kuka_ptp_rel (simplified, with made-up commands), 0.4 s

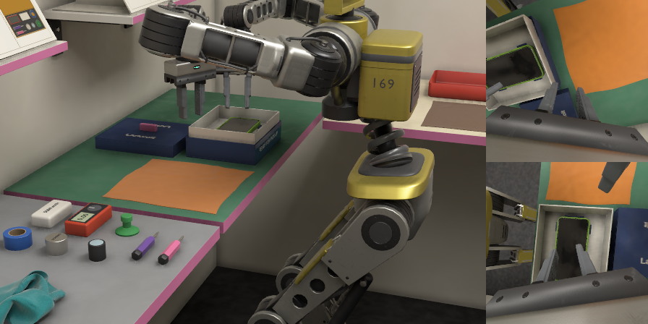R joints 96 43 -91 128 105 -68 -24, 298 -43 111, -13 39 -91, 95 30 -1, 35. L joints 110 34 -101 117 -75 83 50, 361 93 123, 0 0 -100, 50 86 0, 35. Torso joints 323. Base. Camera -311 1713 639, 30 -89 -34, -95 -32 0

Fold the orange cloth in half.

R: PTP_REL {A1 0.03, A2 -0.10, A3 0.00, A4 -0.01, A5 -0.02, A6 -0.01, A7 0.09}
L: PTP_REL {A1 0.00, A2 0.10, A3 0.00, A4 0.07, A5 -0.01, A6 -0.02, A7 -0.03}
SET_base({forward -4.6, left 0.0, turn_left 2.39})
